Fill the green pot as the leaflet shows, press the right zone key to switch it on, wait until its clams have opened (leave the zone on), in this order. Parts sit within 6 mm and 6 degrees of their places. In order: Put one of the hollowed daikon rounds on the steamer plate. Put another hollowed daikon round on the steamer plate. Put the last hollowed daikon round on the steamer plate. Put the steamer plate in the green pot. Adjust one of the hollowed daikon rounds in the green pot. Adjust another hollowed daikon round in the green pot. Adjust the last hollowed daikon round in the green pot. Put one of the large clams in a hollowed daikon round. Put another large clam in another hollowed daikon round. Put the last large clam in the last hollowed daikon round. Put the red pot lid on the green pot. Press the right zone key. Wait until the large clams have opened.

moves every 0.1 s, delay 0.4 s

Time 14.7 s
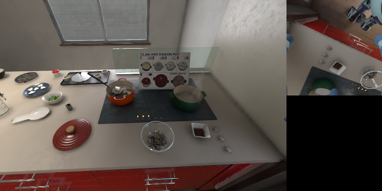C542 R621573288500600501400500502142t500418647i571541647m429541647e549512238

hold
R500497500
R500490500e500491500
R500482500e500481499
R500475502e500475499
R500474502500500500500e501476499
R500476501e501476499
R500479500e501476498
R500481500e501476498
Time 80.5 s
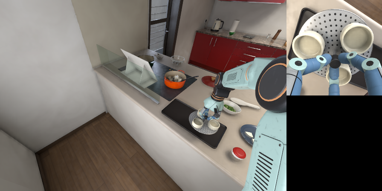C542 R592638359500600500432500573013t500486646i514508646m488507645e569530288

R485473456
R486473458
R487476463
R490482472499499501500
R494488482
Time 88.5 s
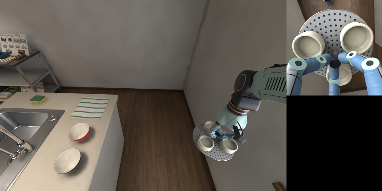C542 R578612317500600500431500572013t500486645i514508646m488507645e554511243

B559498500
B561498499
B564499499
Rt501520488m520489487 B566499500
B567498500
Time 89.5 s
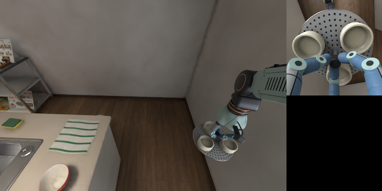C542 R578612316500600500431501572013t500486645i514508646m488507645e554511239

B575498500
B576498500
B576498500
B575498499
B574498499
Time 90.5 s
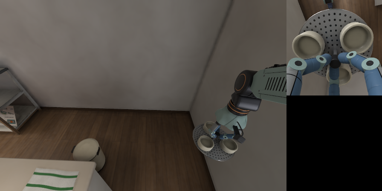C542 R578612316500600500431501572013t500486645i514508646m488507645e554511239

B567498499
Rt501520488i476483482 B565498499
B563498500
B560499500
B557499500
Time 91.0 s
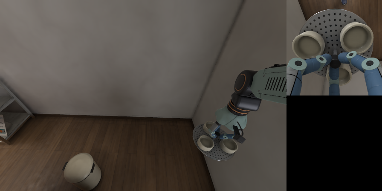C542 R578612316500600500431501572013t500486645i514508646m488507645e554511239

B554498500
B551498500
Rt501520488 B548499499
Rt501520488m519489488 B545499499
Rt501520488 B541499500
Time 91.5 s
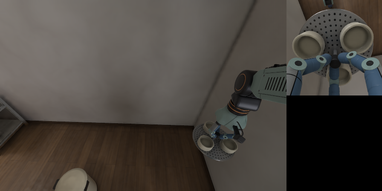C542 R578612316500600500431501572013t500486645i514508646m488507645e554511239

Rt501520488 B537499500
Rt501520488 B533499500
Rt501520488 B530499500
Rt501520488 B525499500
Rt501520488 B520500500
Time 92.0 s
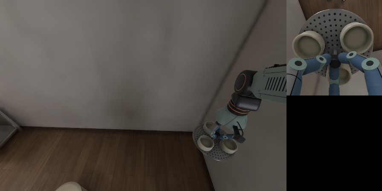C542 R578612316500600499431501572013t500486645i514508646m488507645e554511240

Rt501520488 B516500500
Rt501520488 B512500500
Rt501520488 B508499500
Rt501520488 B504500500
Rt501520488 B503500502
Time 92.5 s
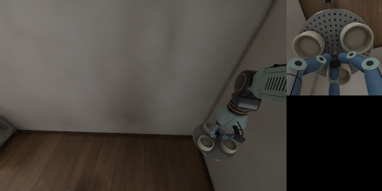C542 R578613316500600499431501572013t500486645i514508646m488507645e554511241

Rt501520488 B507500508
Rt501520488 B513499515
Rt501520488 B519499522
Rt501521488 B525499528
Rt501521488 B531499535
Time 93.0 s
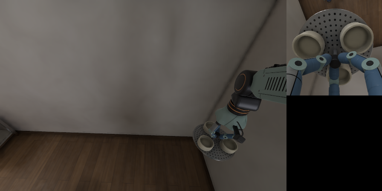C542 R578612317500600500431501572013t500486645i514508646m488507645e554511243

Rt501520488 B536498541
Rt501520488 B541498546
Rt501520488 B546499553
Rt501520488 B550499558
Rt501520488 B554499562
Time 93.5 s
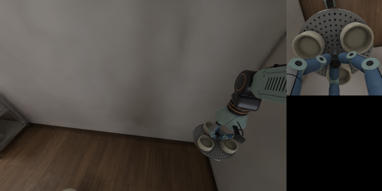C542 R578612317501600500431501572013t500487645i514508646m488507645e554511241

Rt501521488 B558500566
Rt501521488 B562500570
Rt501520488 B565500575
R499499502500500501500t501520488 B567500577
R499499500t501520488 B569500579
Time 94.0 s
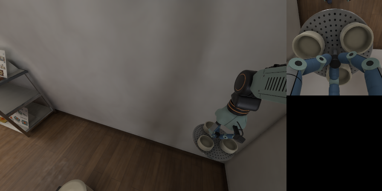C542 R578612317501600500431501572013t500486645i514508646m488507645e554511239

Rt501521488 B571500581
Rt501521488 B572501583
Rt501521488 B574501585
Rt501520488 B573501584
Rt501520488 B572500583
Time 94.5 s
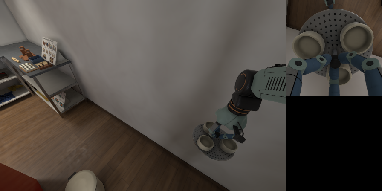C542 R578612316500600500431500572013t500486645i514508646m488507645e553511239

Rt501520488 B572500583
Rt501521487 B571500582
Rt501521487 B571501581
Rt501520487i476482481 B569500579
R499499500t501520488 B565500575
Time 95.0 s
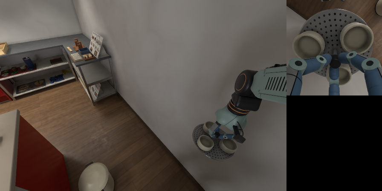C542 R578612316500600500431500572013t500487645i514508646m488507645e554511242

Rt501520488 B563500572
Rt501520488 B558500567
Rt501520488 B555499564
Rt501520488 B551499558
Rt501520488 B546499553
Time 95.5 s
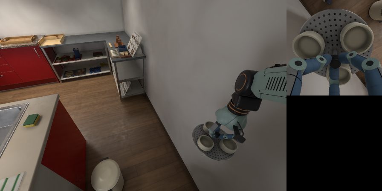C542 R578613316500600500431500572013t500487645i514508646m488507645e554511239

Rt501520488 B541499548
Rt501520488 B536499542
Rt501520488 B532499536
Rt502520488 B527499531
Rt502520488 B521499524
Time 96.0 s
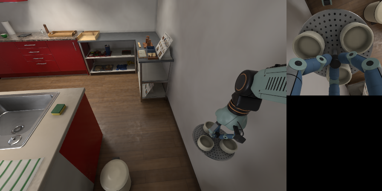C542 R578613316500600500431500572013t500487645i514508646m488507645e554511240

Rt502520488 B514499517
Rt502520488 B508499510
Rt502520488
Rt502520488
Rt502520488i475482481
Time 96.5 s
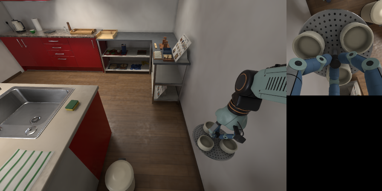C542 R578612316500600500431500572013t500487645i514508646m488507645e554511242

Rt502520488
Rt502520488
Rt502520488
Rt502520488
Rt502520488
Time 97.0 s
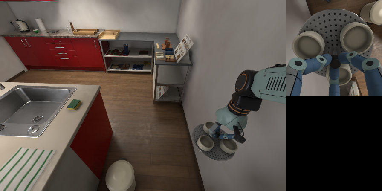C542 R578612316500600500431500572013t500487645i514508646m488507645e554511243

Rt502520488
Rt502520488
Rt502520488 B501500500
Rt502520488 B506500500
Rt502520488 B516500499
Rt502520488 B527500499
Rt502520488m519489488 B537500499
Rt502520488 B546500498
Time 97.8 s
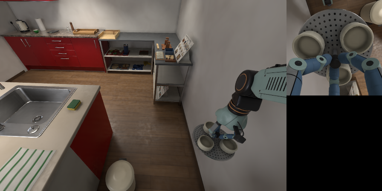C542 R578612317500600500431500572013t500487645i514508646m488507645e554511243

Rt502520488 B554499498
Rt502520488 B559499498
Rt502520488 B564499498
Rt502520488 B567500497
Rt502520488 B567500497
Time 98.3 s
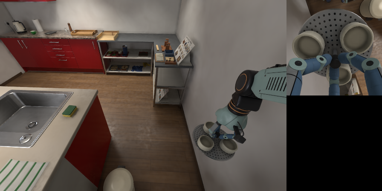C542 R578612317500600500431500572013t500487645i514508646m488507645e554511240

Rt502520488 B566500497
Rt502520488 B563499498
Rt502520488 B559499498
Rt502520488 B552500498
Rt502520488 B546500498
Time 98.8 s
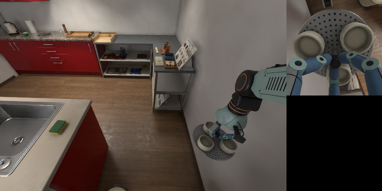C542 R578612316500600500431500572013t500487645i514508646m488507645e554511242

Rt502520488 B537500499
Rt502520488 B526500499
Rt502520488 B516500499
Rt502520488 B507500500
Rt502520488 B507500500
